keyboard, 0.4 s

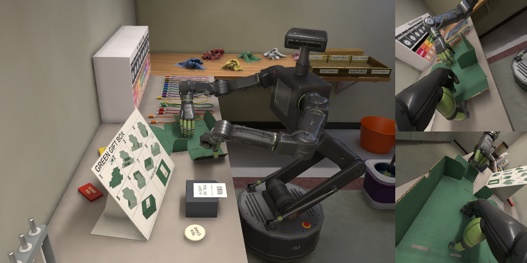R -23 788 1427, -1 100 -1, 9 -1 -100, 80, tips 14 -2 124, 20 93 125, 3 94 125, -12 94 122, -28 95 107. L 75 754 1171, -5 99 12, 31 13 -94, 28, tips 16 -18 106, 16 -78 108, 6 -44 74, -10 -40 66, -22 -39 59. Base. Camera 804, 1 49 87, 100 -2 0

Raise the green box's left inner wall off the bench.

R> x2 L> d4 f33 s18 i3 j1 z3 thumb 0 1 0
